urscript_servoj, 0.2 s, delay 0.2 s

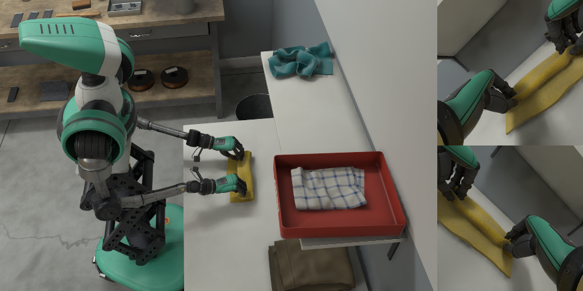R joints -10 6 -18 94 -49 -13 48, 480 -98 816, 58 3 -81, 80 19 57, 2, tips 16 35 125, 22 55 127, 4 51 127, -13 47 122, -28 49 109. L joints -8 4 -20 90 -48 -12 47, 489 72 814, 58 -6 -81, -79 20 -58, 4, tips 16 -33 125, 22 -51 126, 4 -52 126, -13 -48 122, -28 -49 109. Torso joints 366. Base. Camera 393 -1133 2241, 1 67 -74, 100 -7 -6
servoj([-0.1819, 0.1008, -0.3213, 1.6331, -0.8519, -0.2299, 0.8353]) # right
rq_move(249) # right
set_thumb([0.016, 0.035, 0.125]) # right
set_index([0.022, 0.055, 0.127]) # right
set_middle([0.004, 0.051, 0.127]) # right
set_ring([-0.013, 0.047, 0.122]) # right
set_little([-0.028, 0.049, 0.109]) # right
servoj([-0.1345, 0.0644, -0.3462, 1.5773, -0.8364, -0.2174, 0.8138]) # left
rq_move(245) # left
set_thumb([0.016, -0.033, 0.125]) # left
set_index([0.022, -0.051, 0.126]) # left
set_middle([0.004, -0.052, 0.126]) # left
set_ring([-0.013, -0.048, 0.122]) # left
set_little([-0.028, -0.049, 0.109]) # left
set_torso([0.366])
set_base([0.000, 0.000, 0.0000])

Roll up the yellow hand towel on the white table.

servoj([-0.0455, 0.3122, -0.5209, 1.7353, -0.4193, -0.6046, 0.7035]) # right
rq_move(140) # right
set_thumb([0.015, 0.017, 0.125]) # right
set_index([0.021, 0.077, 0.126]) # right
set_middle([0.004, 0.077, 0.125]) # right
set_ring([-0.013, 0.074, 0.123]) # right
set_little([-0.028, 0.077, 0.109]) # right
servoj([0.0085, 0.2698, -0.5566, 1.6817, -0.4045, -0.5983, 0.6821]) # left
rq_move(147) # left
set_thumb([0.015, -0.017, 0.124]) # left
set_index([0.020, -0.077, 0.126]) # left
set_middle([0.004, -0.073, 0.125]) # left
set_ring([-0.013, -0.072, 0.122]) # left
set_little([-0.028, -0.075, 0.110]) # left
